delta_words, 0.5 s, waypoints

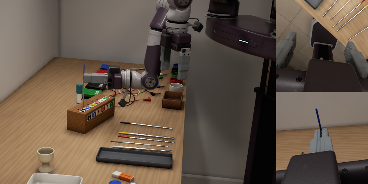R -154 482 1560, -100 -1 -9, -9 0 100, 2. L 131 383 1360, 0 100 0, -44 0 90, 94. Camera 1467, 2 32 95, 100 -6 0

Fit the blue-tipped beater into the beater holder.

R down 1 tipaway 0 open 11 L right 0
